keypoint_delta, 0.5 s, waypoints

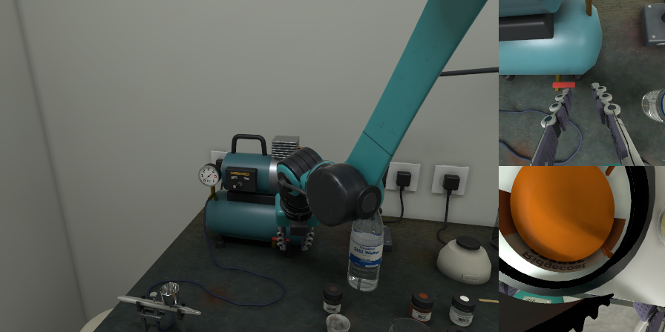R 833 128 539, 0 100 0, 96 0 -26, 116. L 92 417 669, 4 85 52, 100 -1 -6, 35. Camera 490, -1 33 94, 100 2 0

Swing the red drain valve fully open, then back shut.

R500500501 L495487489514499499486499501
